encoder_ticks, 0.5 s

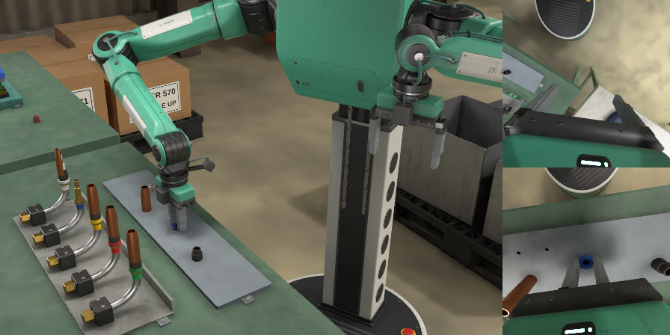R joints 64 54 -98 113 -117 70 -93, 460 -256 13, 0 0 -100, 38 92 0, 26. L joints 90 65 -76 130 99 -100 66, 426 282 331, 0 0 -100, 0 100 0, 110. Torso joints 738. Base. Camera 1501 606 884, -75 -47 -47, -52 85 -1
2773,2662,938,3333,722,2847,989,26,3069,2790,1179,3531,3169,908,2799,110,738,0,0,2048

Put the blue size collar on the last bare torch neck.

2822,2690,942,3360,767,2874,969,0,3069,2790,1179,3531,3169,908,2799,110,738,0,0,2048
